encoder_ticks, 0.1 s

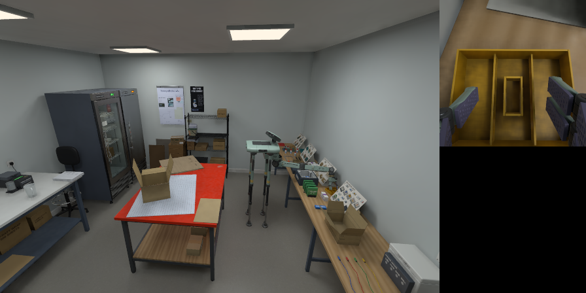R joints 36 98 -107 34 -102 80 78, 917 -365 855, 10 -50 -86, -98 -20 0, 82. Torso joints 619. Base. Camera -387 -2792 2255, -8 94 -33, 100 8 0
2462,3158,835,2438,886,2954,2939,82,619,0,0,2048

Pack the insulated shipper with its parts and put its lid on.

2466,3141,829,2448,879,2937,2954,82,619,0,0,2048
